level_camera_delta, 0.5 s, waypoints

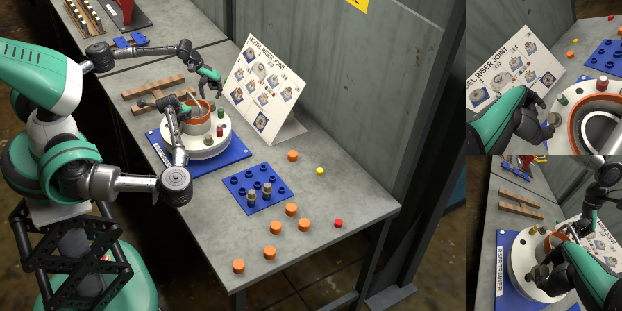R -213 1216 1395, 1 100 0, 18 0 98, 11, tips 16 28 124, 16 64 125, 6 45 63, -10 43 56, -22 42 51. L -97 1217 1586, -8 99 -11, -98 -9 -15, 23, tips 15 -21 124, 15 -73 126, 6 -43 74, -10 -40 67, -22 -39 60. Base. Camera 2220, 0 70 72, 100 1 0

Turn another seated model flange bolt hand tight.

R500509499500500500489t502516496i501484494m500500500r500500500l501499500 L500513499t500501501i500500500m500500500r500500500l500500500 B500500500
